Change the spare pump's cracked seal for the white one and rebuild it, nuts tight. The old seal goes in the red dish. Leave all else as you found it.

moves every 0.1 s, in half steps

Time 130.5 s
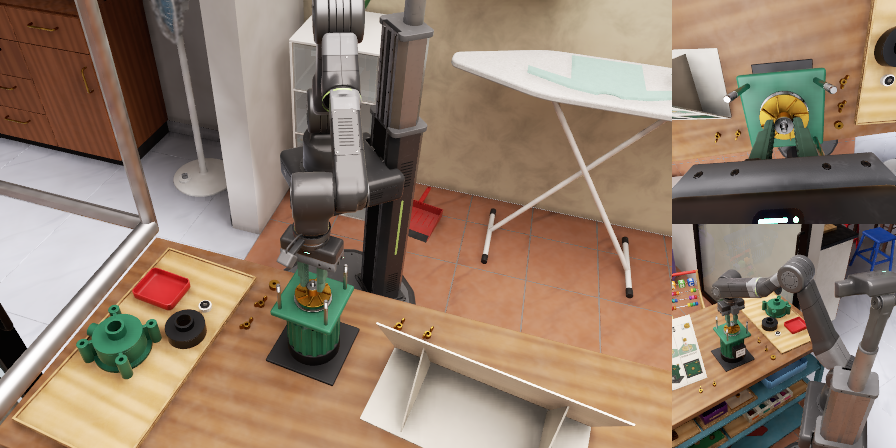C542 R493707433500600500407500538025e503603513

hold
hold
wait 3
R500474503
R496450501
R474442499
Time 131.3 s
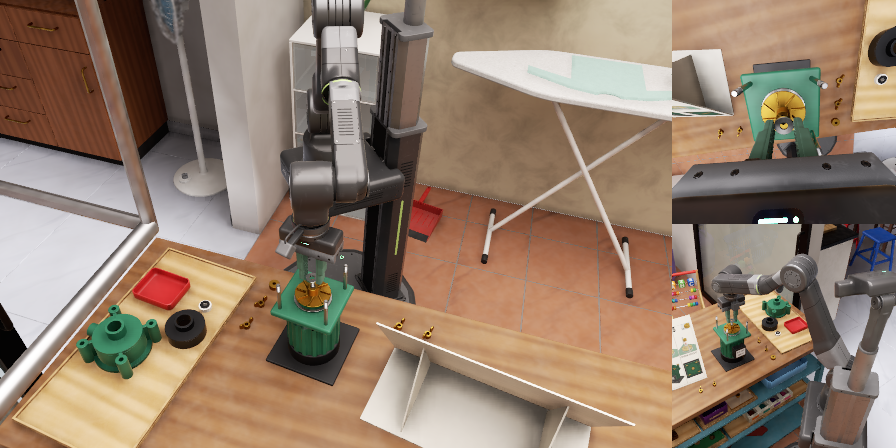C542 R492700433500600500407500538025e502601515

R446448498
R419468496
R401490495
R395504494
R396512496
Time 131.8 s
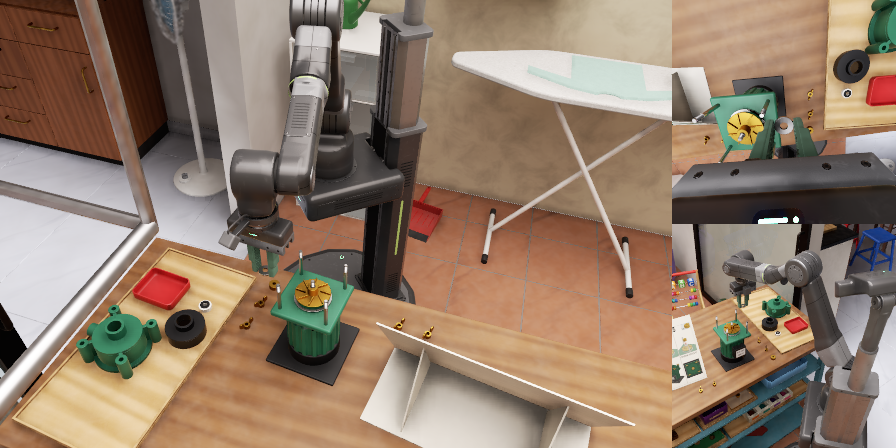C542 R467696431501600501407500538025e493602514

R404532495
R414552495
R433574498
R453588498
R472596499
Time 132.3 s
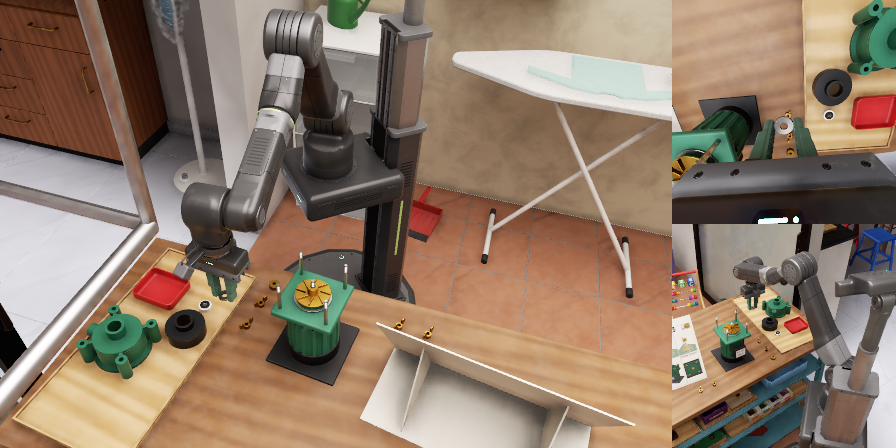C542 R448715430500600501407500538025e482611505

R484600502
R495602504
R500602503
R501602502
R501598502
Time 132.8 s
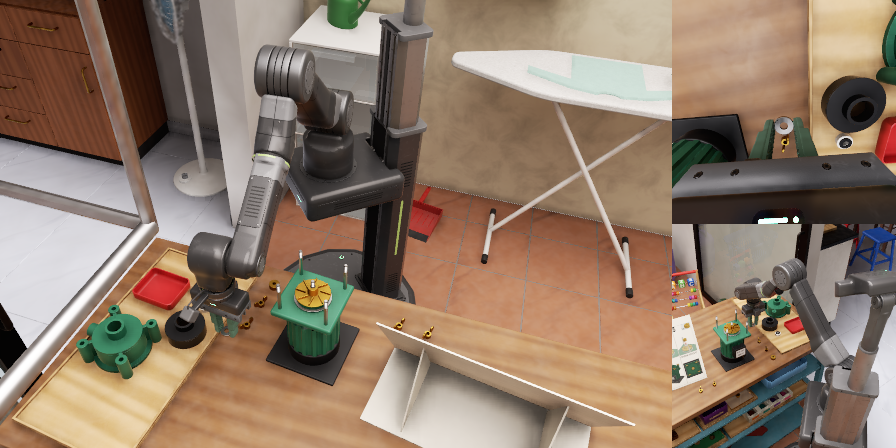C542 R447744430500600501407500538025e478623493

R502582503
R501560504
R500540503
R501524502
R501510502
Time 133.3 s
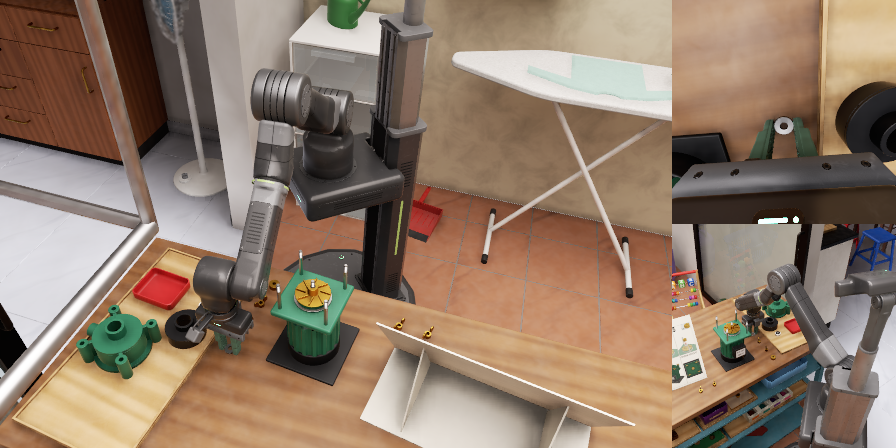C542 R447757430500600500407500538025e477632487

hold
hold
R500500503500500500519
hold
hold
hold
R501498502
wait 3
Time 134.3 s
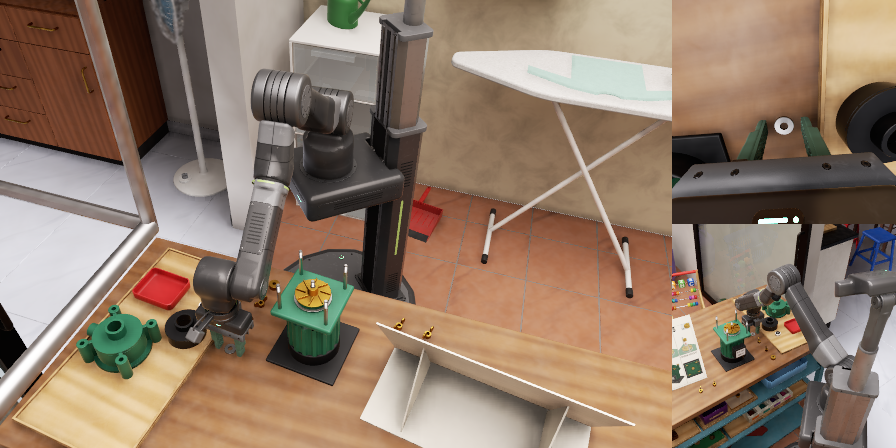C542 R447757430500600500407500538044e477633487

hold
R501498504
R501494504
R501488502
R501468502500500500496
R501436502
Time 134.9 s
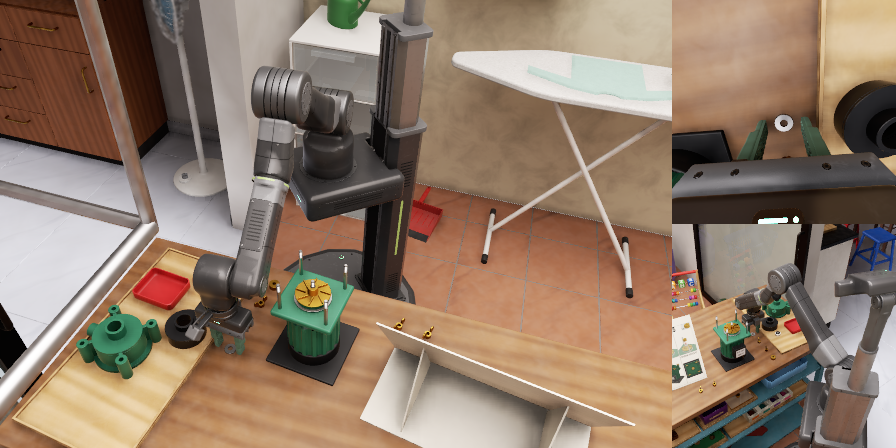C542 R447754430500600501407500538044e477630488

R501414502
R501404502
R501400502
R501400502
R504400502
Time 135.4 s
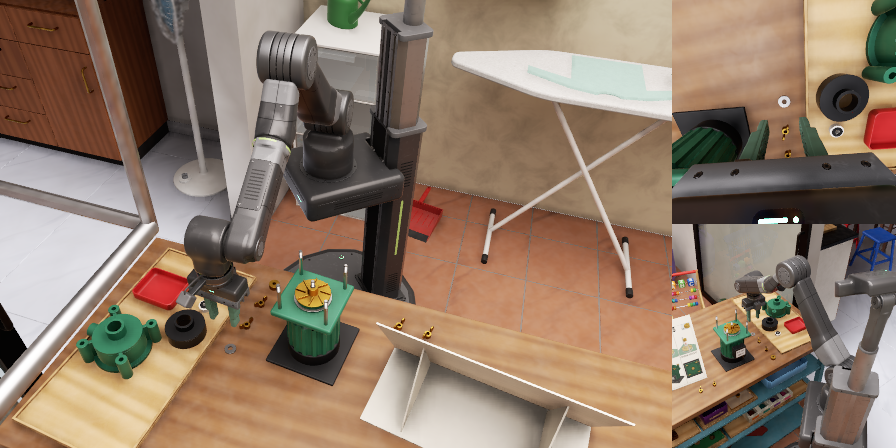C542 R447729430500600500407500538040e480617499

R510400503
R521404504
R534408505
R548416507
R564430509
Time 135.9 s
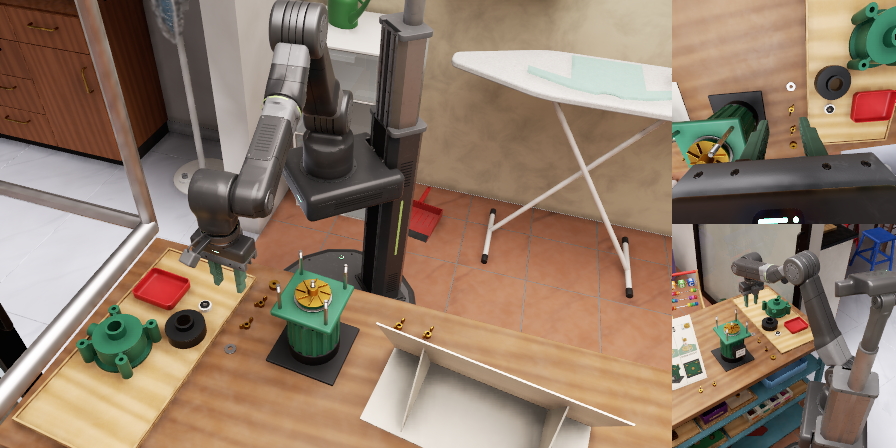C542 R454703430500600500407500538040e486607509

R582450509
R592470509
R596484508499500498500
R597492509
R593504510
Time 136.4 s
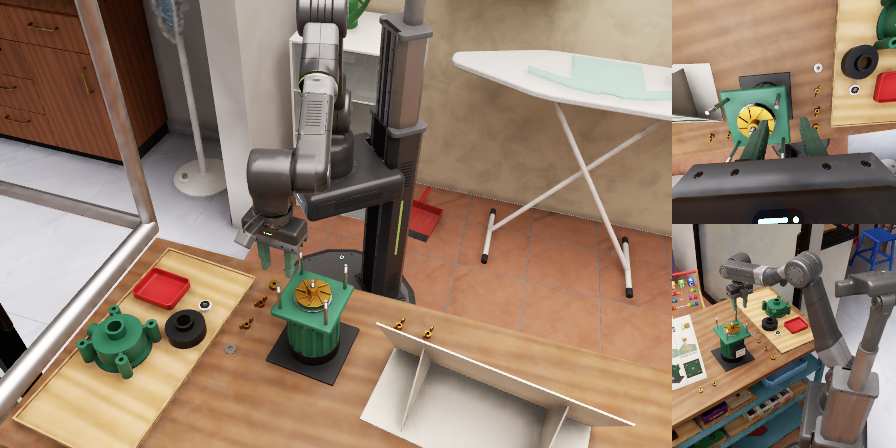C542 R479695432500600500407500538040e497601516

R583514507
R559522505
R529526506
R510522503
hold
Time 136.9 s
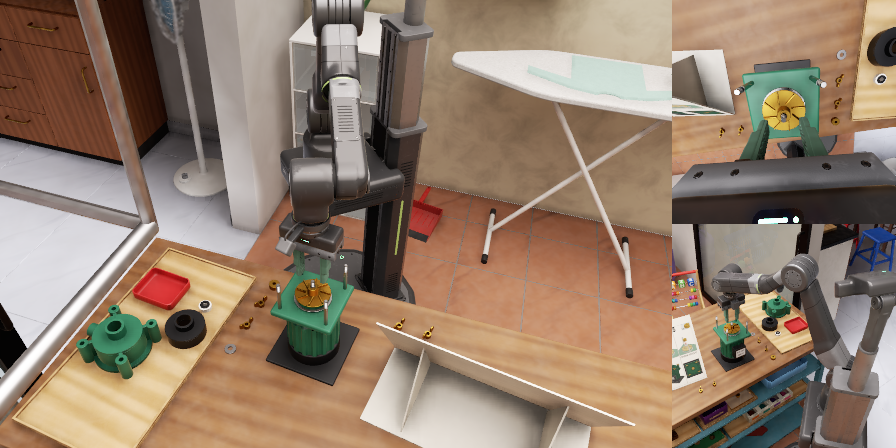C542 R493701433500600500407500538040e502601516

hold
R500498503
hold
R500510503
R498530501
R498540501
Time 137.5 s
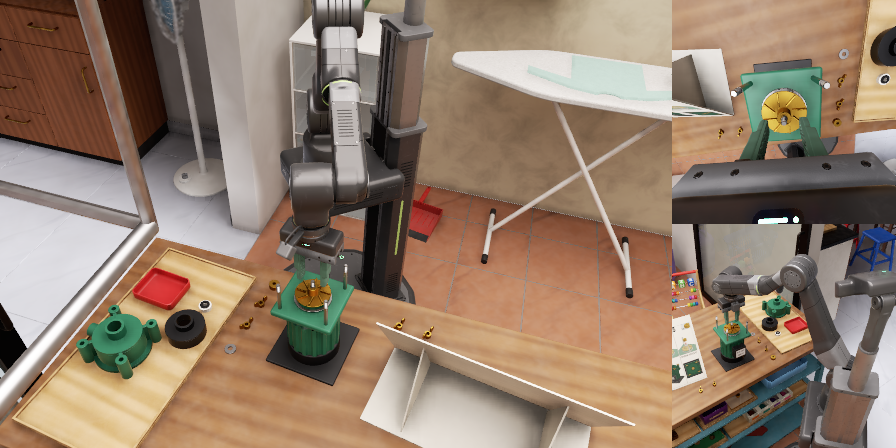C542 R493704433500600500407501538040e503602515

R498538501
R500524503
R500510503
hold
hold
R501498502500500500460
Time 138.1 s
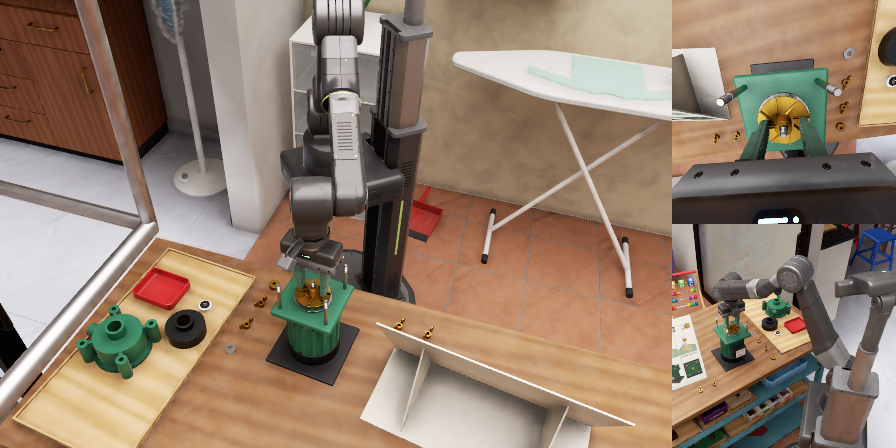C542 R493710433501600500407501538040e503604512

hold
hold
hold
hold
hold
hold
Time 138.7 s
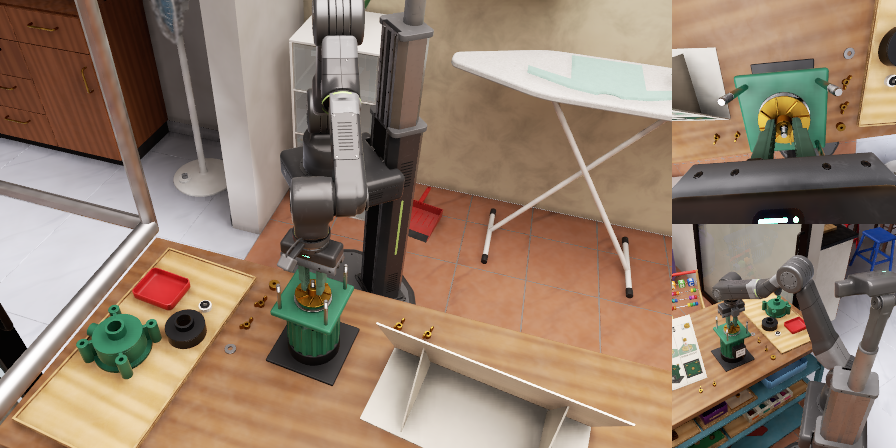C542 R493710433500600500407500538021e503604512

hold
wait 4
R498478501
R498458501
R500452503
R500458503
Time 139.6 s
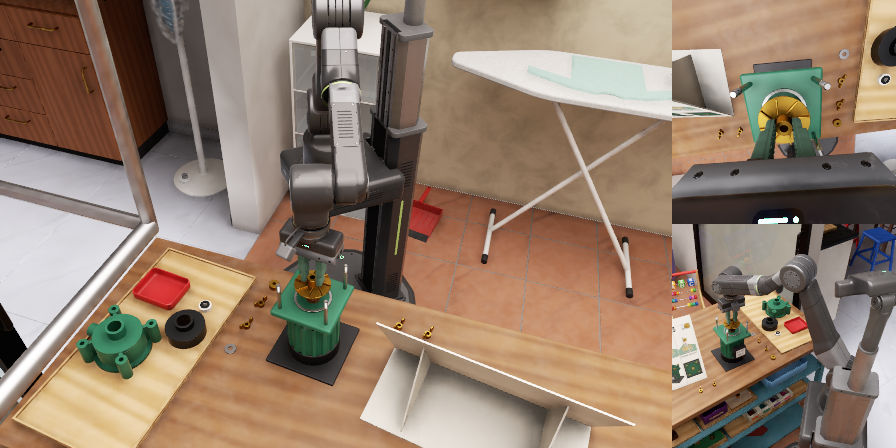C542 R493702433500600500407501538021e503602515

R500472503
R498484501
R497490502
R494492505
R490490507
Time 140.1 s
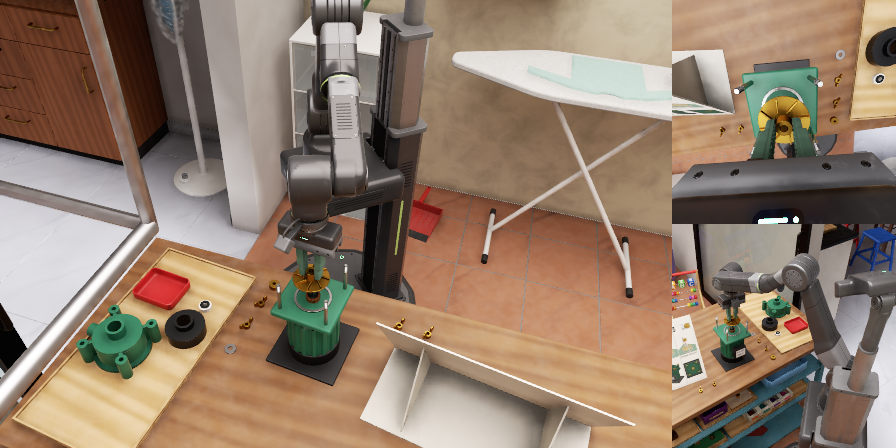C542 R492699433500600500407500538021e502601517

R486486508
R482474513
R477460520
R458456534
R441462547
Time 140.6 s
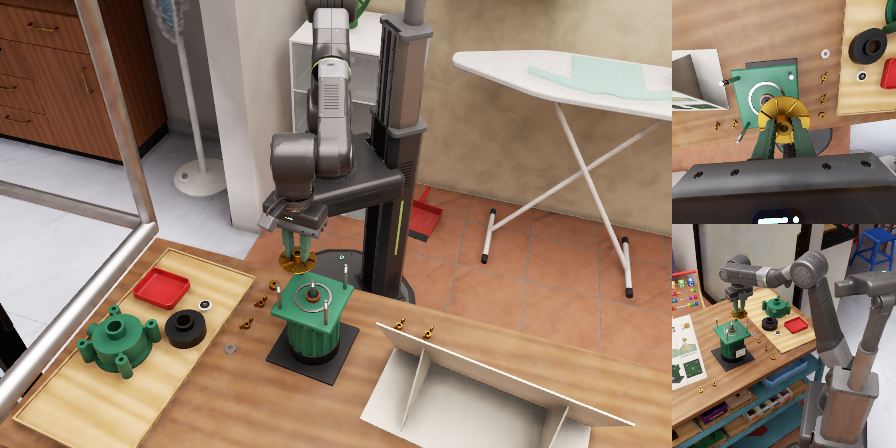C542 R483690439501600500407501538021e499597523

R433478553
R436492551
R452498539
R469498526
R485498514
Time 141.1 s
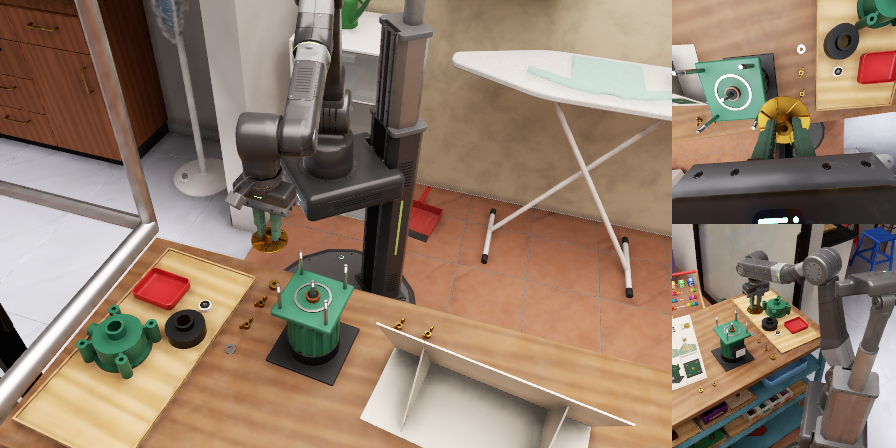C542 R470689450501600500407501538021e494593531

hold
hold
hold
hold
R482498516
R460498533
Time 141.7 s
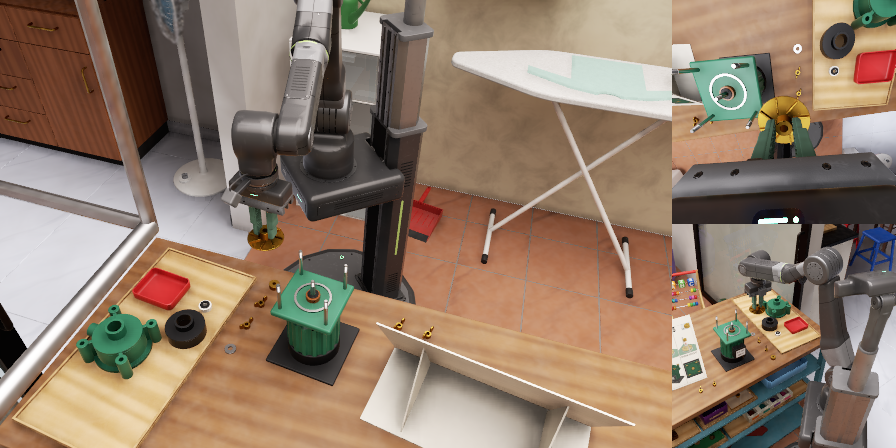C542 R467689452501600500407500538021e493593532

R438498547
R427498555
R420506560
R420518560
R427540555
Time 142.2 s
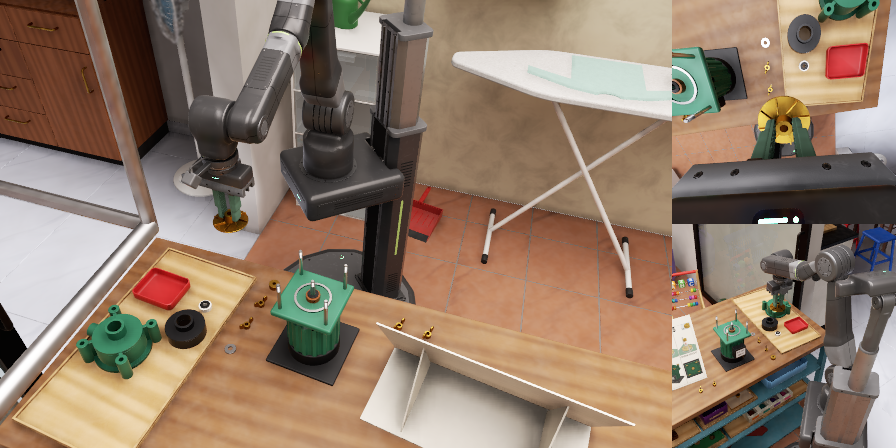C542 R447692467501600500407501538021e487590538

R437560550
R453578538
R466590525
R480598517500500503500
R490600510
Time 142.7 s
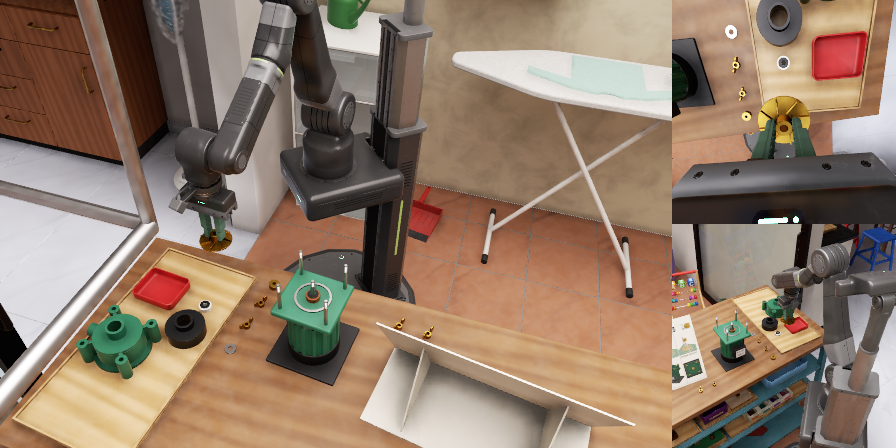C542 R436717474500600500407500538021e479595531

R496600505
R500600503
R502600503
R501596502
R501578502
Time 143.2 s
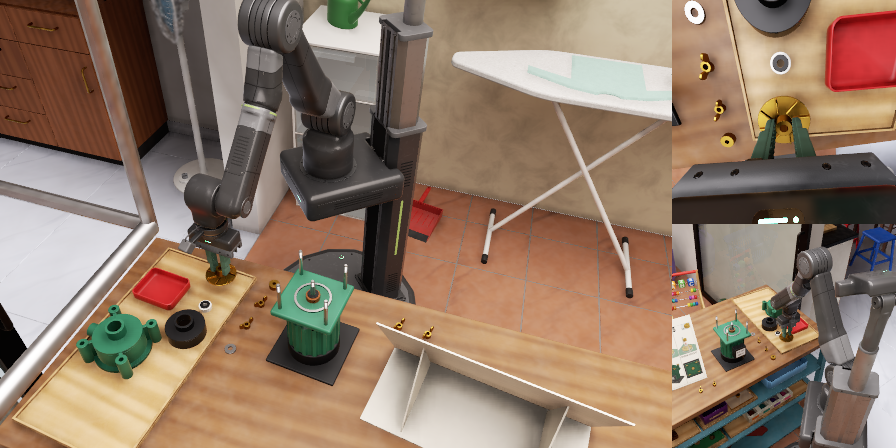C542 R436745474500600500407500538021e471607513

R502558503
R502538503
R502524503
R500510503
hold
hold
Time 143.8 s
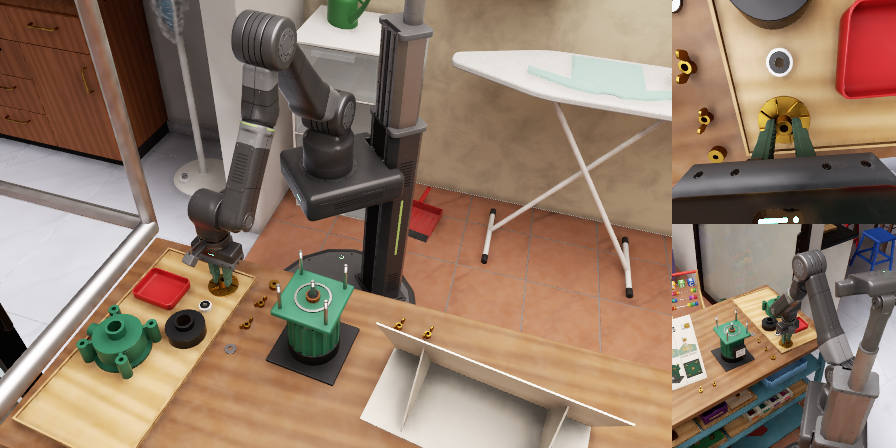C542 R436753475500600500407500538021e468613507

R501500502500500500519
R501498502
R501486502
R501468502500500500523
R501440504
R500416503
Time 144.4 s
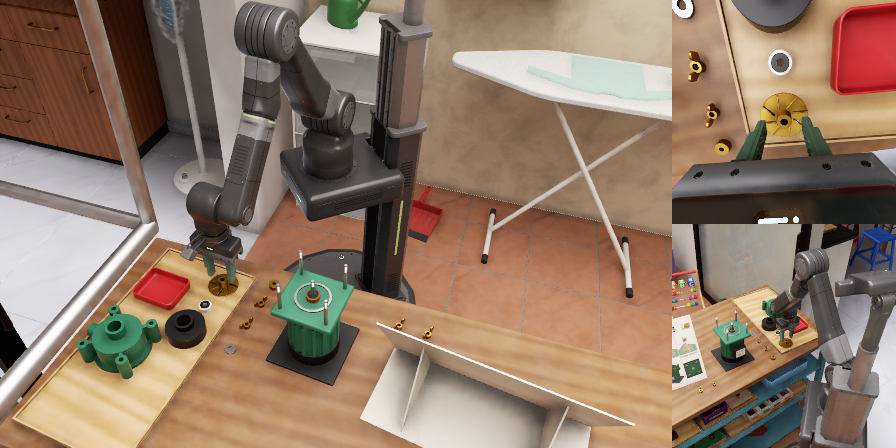C542 R436746475500600500407500538046e470609512

R501402502
R503398500
R504396499
R508396497
R518398491
